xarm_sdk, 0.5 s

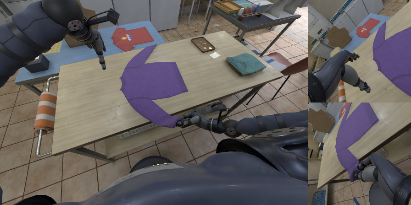R 300 -198 905, 9 96 -26, 84 -21 -49, 0, tips 16 38 125, 21 51 126, 9 52 127, -12 47 122, -28 49 109. L 569 80 1144, 0 0 -100, -100 0 0, 96, tips 15 12 123, 21 -106 124, 4 -106 125, -13 -107 122, -28 -104 102. Base. Head -15 58. Camera 117 -18 1448, 51 -14 -85, -26 -97 0
right.set_servo_cartesian([300.3, -198.2, 904.8, -117.6, -56.2, 18.2])
right.set_gripper_position(0)
right.move_thumb(15.9, 38.5, 125.4)
right.move_index(21.0, 51.0, 125.9)
right.move_middle(8.9, 52.2, 126.7)
right.move_ring(-12.4, 46.9, 122.0)
right.move_little(-28.0, 49.1, 109.3)
left.set_servo_cartesian([568.7, 80.3, 1143.5, 180.0, 0.0, -89.9])
left.set_gripper_position(850)
left.move_thumb(15.0, 11.9, 123.1)
left.move_index(21.1, -105.6, 124.2)
left.move_middle(4.0, -106.2, 125.3)
left.move_ring(-12.6, -106.9, 121.5)
left.move_little(-28.1, -104.4, 102.2)
base.move(0.0, 0.0, 0.0)
head.move(-15.0, 58.1)

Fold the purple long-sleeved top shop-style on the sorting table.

right.set_servo_cartesian([344.5, -210.0, 975.3, -110.3, -39.2, 11.9])
right.move_thumb(20.0, 78.4, 103.4)
right.move_index(18.7, 27.5, 114.1)
right.move_middle(4.7, 38.1, 119.0)
right.move_little(-27.9, 49.1, 109.3)
left.set_servo_cartesian([568.7, 80.4, 1143.6, 180.0, 0.0, -89.9])
